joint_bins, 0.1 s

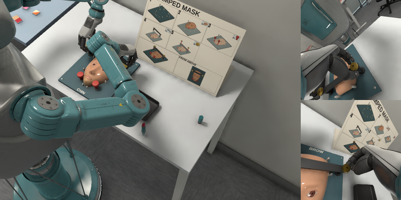R joints 61 18 -74 103 20 -100 86, 494 -57 79, 2 0 -100, 96 -27 2, 0, tips 5 53 118, 22 57 126, 7 56 126. L joints 77 20 -82 64 106 -103 -119, 449 134 77, 0 0 -100, 96 27 0, 35, tips 15 -22 125, 24 -72 125, 6 -72 125. Torso joints 349. Base. Camera -46 -733 1154, 38 38 -84, 72 -69 2

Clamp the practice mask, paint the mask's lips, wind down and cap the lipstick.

128 128 128 128 128 128 128 0 128 128 128 128 128 128 128 128 128 121 142 136 145 129 149 164 94 128 128 128 128 128 128 128 128 128 128 128 128 128
